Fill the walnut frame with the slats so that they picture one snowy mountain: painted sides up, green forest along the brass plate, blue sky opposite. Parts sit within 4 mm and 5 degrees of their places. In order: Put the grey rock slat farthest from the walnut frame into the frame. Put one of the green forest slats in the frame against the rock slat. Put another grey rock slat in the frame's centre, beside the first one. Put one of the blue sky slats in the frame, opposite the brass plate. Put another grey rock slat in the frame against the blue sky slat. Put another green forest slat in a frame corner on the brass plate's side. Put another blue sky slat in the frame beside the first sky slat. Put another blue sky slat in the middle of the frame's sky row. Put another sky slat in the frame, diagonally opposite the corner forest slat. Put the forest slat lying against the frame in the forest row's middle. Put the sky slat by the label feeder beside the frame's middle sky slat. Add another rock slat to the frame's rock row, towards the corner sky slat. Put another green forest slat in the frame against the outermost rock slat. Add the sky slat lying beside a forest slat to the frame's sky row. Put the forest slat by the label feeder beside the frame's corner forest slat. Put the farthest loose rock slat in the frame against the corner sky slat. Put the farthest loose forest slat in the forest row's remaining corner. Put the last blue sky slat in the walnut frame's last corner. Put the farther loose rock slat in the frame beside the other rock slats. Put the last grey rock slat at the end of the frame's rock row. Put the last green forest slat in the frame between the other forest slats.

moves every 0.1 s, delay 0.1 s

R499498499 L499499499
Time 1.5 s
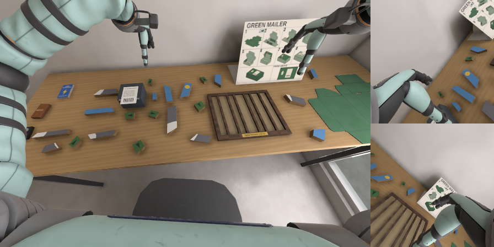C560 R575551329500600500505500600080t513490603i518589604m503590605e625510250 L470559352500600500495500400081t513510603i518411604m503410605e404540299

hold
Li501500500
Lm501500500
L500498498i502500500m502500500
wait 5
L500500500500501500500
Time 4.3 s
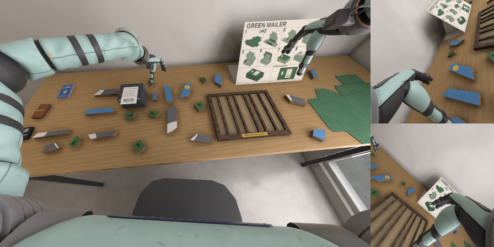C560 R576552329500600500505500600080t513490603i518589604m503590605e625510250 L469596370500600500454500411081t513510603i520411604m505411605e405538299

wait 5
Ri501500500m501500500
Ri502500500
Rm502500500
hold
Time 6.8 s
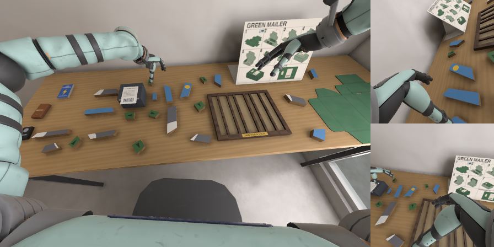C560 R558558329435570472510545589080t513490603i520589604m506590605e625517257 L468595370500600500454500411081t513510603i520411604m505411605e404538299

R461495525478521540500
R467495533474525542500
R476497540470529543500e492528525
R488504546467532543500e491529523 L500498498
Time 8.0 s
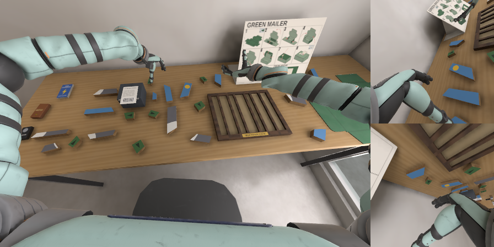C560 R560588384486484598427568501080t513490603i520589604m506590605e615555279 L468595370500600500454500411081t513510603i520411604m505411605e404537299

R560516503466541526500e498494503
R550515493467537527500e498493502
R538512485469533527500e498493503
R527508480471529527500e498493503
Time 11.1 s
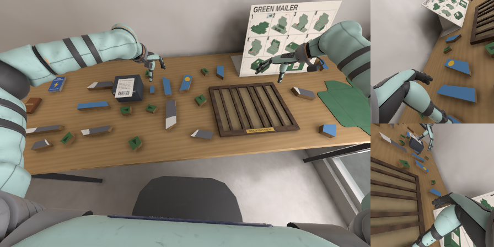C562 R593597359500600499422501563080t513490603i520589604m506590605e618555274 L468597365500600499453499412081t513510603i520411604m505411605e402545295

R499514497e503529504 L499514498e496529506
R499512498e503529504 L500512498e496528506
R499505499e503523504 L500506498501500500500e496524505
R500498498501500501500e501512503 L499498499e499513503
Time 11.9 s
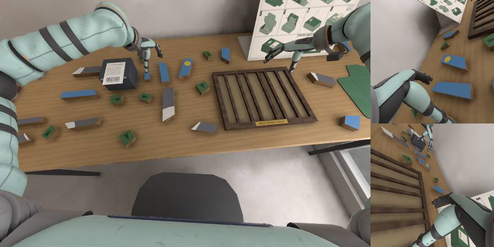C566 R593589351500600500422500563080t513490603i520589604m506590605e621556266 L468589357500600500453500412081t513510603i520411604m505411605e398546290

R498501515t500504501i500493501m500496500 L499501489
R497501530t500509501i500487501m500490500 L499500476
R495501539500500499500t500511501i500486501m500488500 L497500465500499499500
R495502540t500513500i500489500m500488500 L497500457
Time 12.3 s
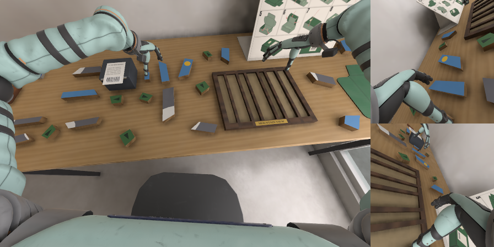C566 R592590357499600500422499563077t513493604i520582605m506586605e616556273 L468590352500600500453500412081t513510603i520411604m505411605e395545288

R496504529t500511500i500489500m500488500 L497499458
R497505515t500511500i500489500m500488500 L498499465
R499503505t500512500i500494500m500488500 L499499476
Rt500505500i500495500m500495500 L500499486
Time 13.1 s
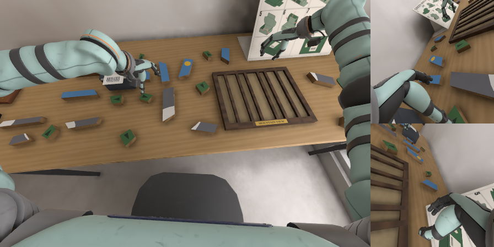C566 R591593371500600500422500563037t513514605i520563606m505563605e600553287 L467590332500600500454500411081t513510603i520411604m505411605e387543281

Rt500506499i500497499m500497499 L500498499
Rt500499500i500502500m500501500
hold
R500498497
hold
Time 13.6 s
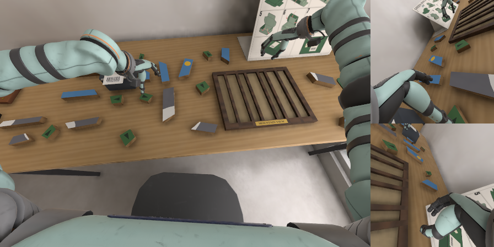C566 R591593371500600500422500563031t513518604i520561605m505561605e600553287 L467590332500600500454500411081t513510603i520411604m505411605e387543281

hold
hold
B497502504
B488507517
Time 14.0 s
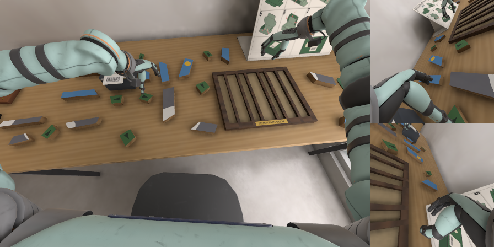C566 R591593371500600500422500563032t513517604i520562605m505562605e600553286 L467590332500600500454500411081t513510603i520411604m505411605e387543281

B476512534
B466518548
B459522558
B455523562
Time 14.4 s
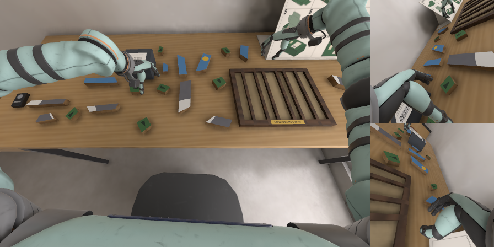C566 R591593370500600500422500563032t513517604i520562605m505562605e604553285 L466590331500600500454500411081t513510603i520411604m505411605e389542284

B456521560
B463519553
B472515541
B483509523
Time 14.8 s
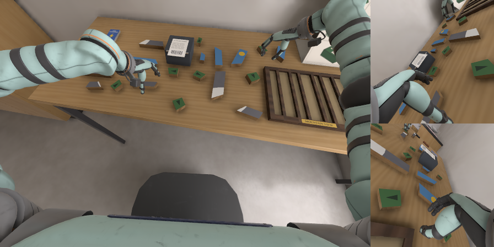C566 R592592372500600500422500563032t513517604i520562605m505562605e604553288 L467590333501600500454501411081t513510603i520411604m505411605e390543285

B497503511
B510500516
R502502502 B521499531
B531500546
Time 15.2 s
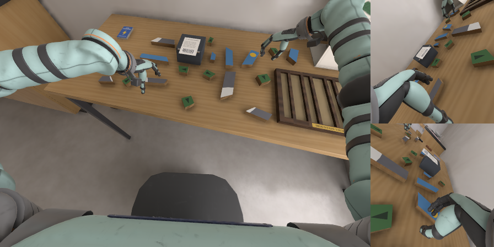C566 R591593372500600500422500563032t513517604i520562605m505562605e600553286 L467590333500600500454500411081t513510603i520411604m505411605e388544283

B538501557
B541501562
B540501561
B535501554
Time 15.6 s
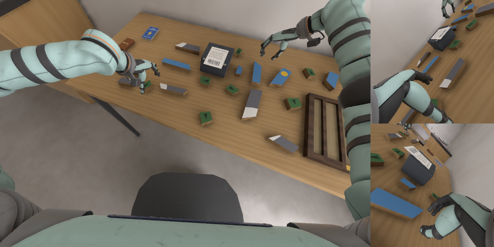C566 R591593371500600500422500563032t513517604i520562605m505562605e602553282 L467591332501600500454500411081t513510603i520411604m505411605e389543281

B527501542
B516500525
hold
hold
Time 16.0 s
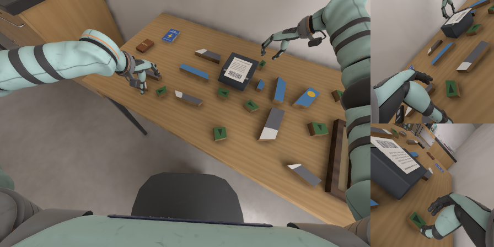C566 R591593370500600499422501563032t513517604i520562605m505562605e602553284 L467591331501600500453500412081t513510603i520411604m505411605e388542279

hold
hold
hold
hold
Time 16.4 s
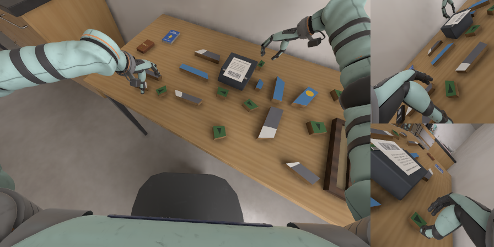C566 R591593371500600500422500563032t513517604i520562605m505562605e600553287 L467590332500600500454500411081t513510603i520411604m505411605e387543281

hold
hold
hold
hold
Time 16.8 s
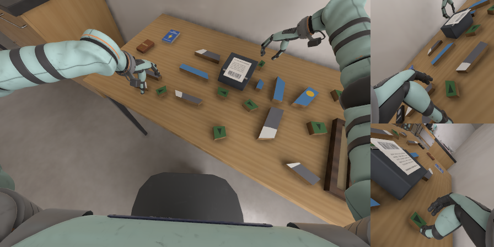C566 R591593371500600500422500563032t513517604i520562605m505562605e600553287 L467590332500600500454500411081t513510603i520411604m505411605e387543281

L496499508t500496501i500507501m500504500
L492499517t500490501i500513501m500510500
L489499526t500489501i500514501m500512500
L486499534t500487500i500511500m500512500
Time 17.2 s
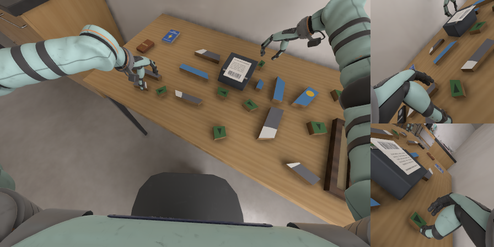C566 R591593371500600500422500563032t513517604i520562605m505562605e600553287 L464591337500600500453500411072t513504605i520421606m505417605e387543281

L484502539t500489500i500511500m500512500
L482506540t500488500i500511500m500512500
L484513535t500488500i500506500m500512500
L488518527t500495500i500505500m500505500
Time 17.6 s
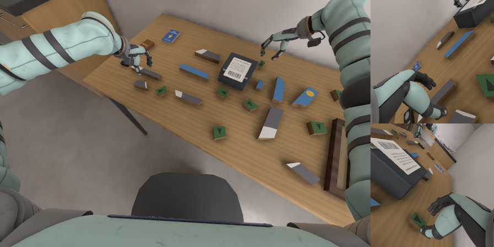C566 R591593371500600500422500563032t513517604i520562605m505562605e600553286 L457593354501600499453500412045t513490605i520434606m505432605e390546284

L492516516501499501500t500497500m500504500
L496510508t500499500
Lt501487497i499507498m500508498
Lt500499500i500501500m500501500
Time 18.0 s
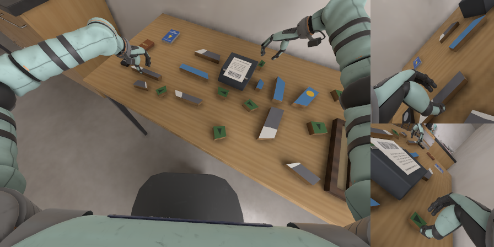C566 R591593371500600500422500563032t513517604i520562605m505562605e601553286 L455599361500600499454499411035t513485605i520438606m505437605e394550286

Lt499500500
L499499499t499504501i501497501
hold
R499500498 L500500499
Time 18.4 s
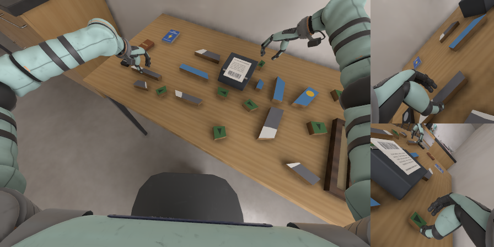C566 R591593371500600500422500563032t513517604i520562605m505562605e601553286 L454600361500600500454500411032t512483604i520439606m505438605e394550286

R496510498 L501505498
R494521498500499500500 L501511498t500497500i500504500m500503500
R496522498 L500511499t500491500i500509500m500508500
R498517498t500502500i500498500m500498500 L500508499t500488500i500512500m500512500
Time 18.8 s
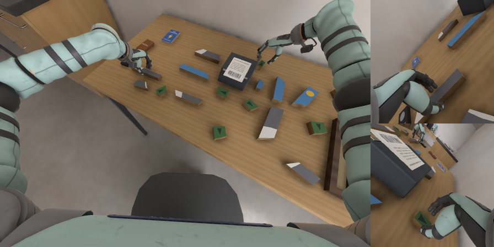C566 R590600371500600500422500562032t513517604i520562605m505562605e599556287 L455603361500600500454500411029t512482604i520440606m505439605e394552286

R499511497t500508500i500492500m500492500 L500503498t500496499i499502499m500502499
R500506497t500512500i500489500m500489500 Lt501492497i499504498m500502498
R500502497t500508500m500492500 Lt502486495i499506497m500504497
Rt500503499i500499499m500499499 Lt502485496i499508498m500506498
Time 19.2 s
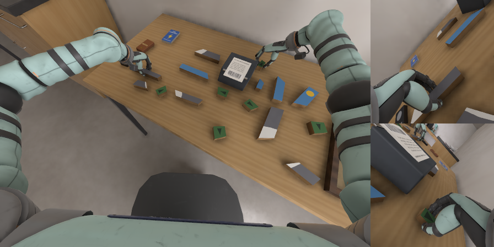C566 R590605371500600500422500562019t513523605i520555606m506555605e598559287 L455605361500600500454500411018t513476604i520445605m505444605e394553286

R499499498t501509497i499498499m500498498
Rt502516495i499495498m499495497 Li499508498m499507498
hold
Ri499492498m499493498
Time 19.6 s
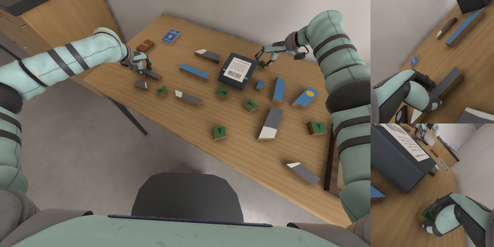C566 R590605371500600500422500562017t513525604i520555605m505555605e598559287 L455605361500600500454500411017t513475604i520445605m505445605e394553286

R499496497t501514496 L500495499
R499481497 L500481499
R499465496 L501466498500501500500
R497463488 L505464490500506501500
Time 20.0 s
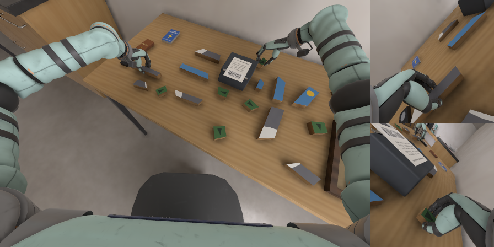C566 R590600371500600500422500562017t513525604i520555605m505555605e599558286 L455600361500600500454500411017t513475604i520445605m505445605e394552286

R493470477 L511470482501512501500
R490483466 L518482473501516501500
R487494457e535505466 L524493466500518502500
R485498451500500501500e534502462 L527498461500519503500
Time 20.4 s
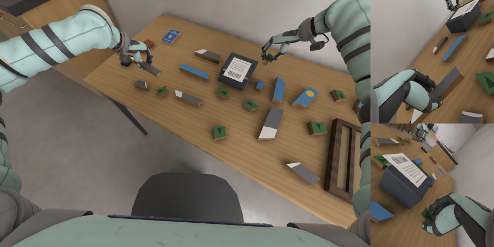C566 R587590363501600500422501562017t513525604i520555605m505555605e611557278 L460590354499600501441500419017t513475604i520445605m505445605e392546285

R483499447e530499462 L527499460499519502500
R482499446 L524499464499519502500
R482500446 L519500471499518502500
R483499446 L512501482499514502500
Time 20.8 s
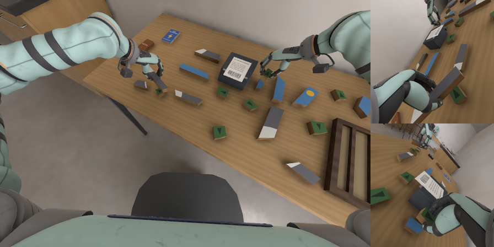C566 R579590338501600501422500562017t513525604i520555605m505555605e625555260 L472589337494600503419497442017t513475604i520445605m505445605e391546285

R483499446 L506502490499512501500
R482499447 L502501495498525501500
R482499448 L500500498497541501500
R485499456 L500498500496549501500t501486496m500506498
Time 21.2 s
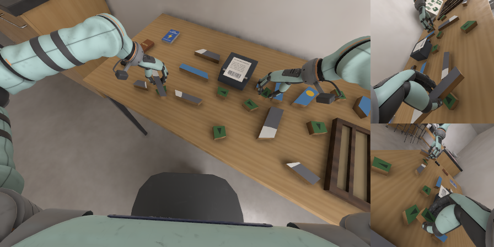C566 R571590315501600501422500562017t513525604i520555605m505555605e633547244 L474591333493600502404494472017t513475604i520445605m505445605e393547287

R489499466499499501500 L500499500496547501500
R494499478 L500502500498531500500
R497499487 L500504499499513500500
R498498493 L499503499500504500500
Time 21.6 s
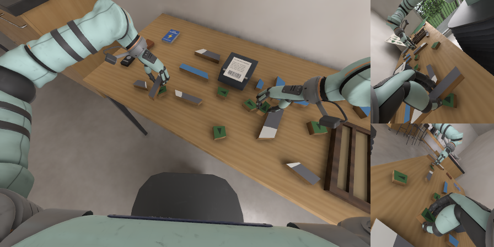C566 R567590302500600501421500562017t513525604i520555605m505555605e635537235 L474592333494600502404494528017t512475604i520445605m505445605e401551292

Rt500514496 L499500499
hold
hold
hold
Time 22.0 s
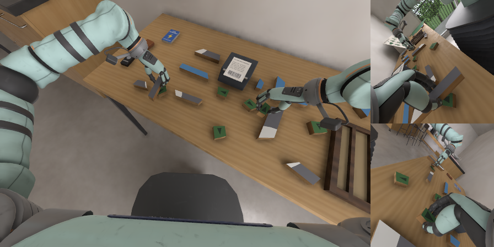C566 R567590301500600500421500562017t512525604i519555605m505555605e635536234 L474592333494600502405494530017t512475604i520445605m505445605e402552293

hold
R500498500
hold
R500499500
hold
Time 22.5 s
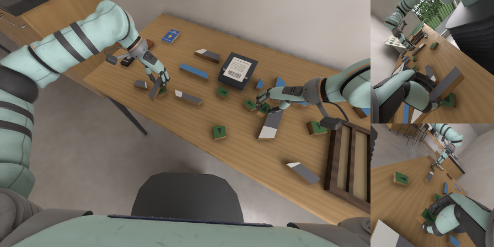C566 R567590301500600500421500562017t512525604i519555605m505555605e635536234 L474592333494600502405493529017t512475604i520445605m505445605e402552293

hold
hold
B499498500
B496492498
B493482496
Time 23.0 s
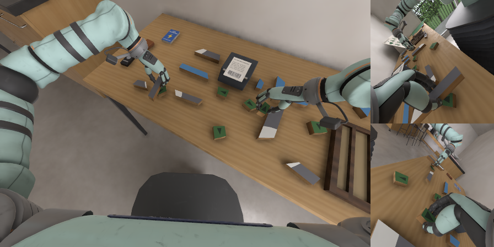C566 R567590302500600500421500562017t512525604i519555605m505555605e635537234 L474592333494600502405494529017t512475604i520445605m505445605e403551293

B489473495
B484465494
B481457492
B478451490
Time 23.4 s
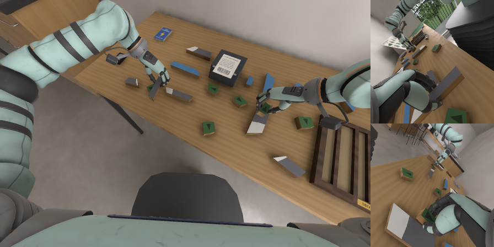C566 R567590301500600500421500562017t512525604i519555605m505555605e636536233 L475592333494600502405494529017t512475604i520445605m505445605e403551292

B476446489
B474442489
B473440488
B473439488
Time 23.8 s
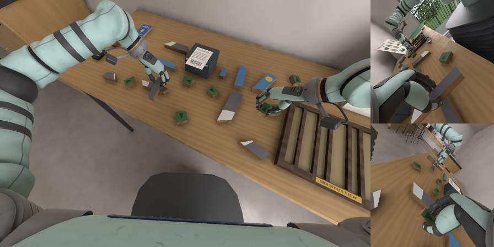C566 R567590301500600500421500562017t512525604i519555605m505555605e635537234 L474592333494600502405494529017t512475604i520445605m505445605e403551292

B473439488
B474441488
B475445489
B477450490
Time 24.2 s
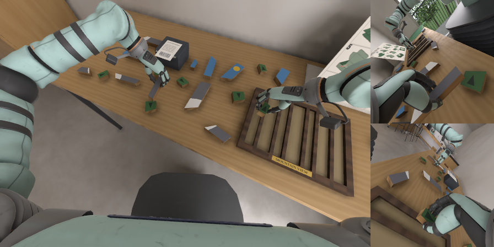C566 R567590302500600500421500562017t512525604i519555605m505555605e634537234 L474592333494600502405493529017t512475604i520445605m505445605e402552293

B480455491
B484463493
B487471494
B491479496
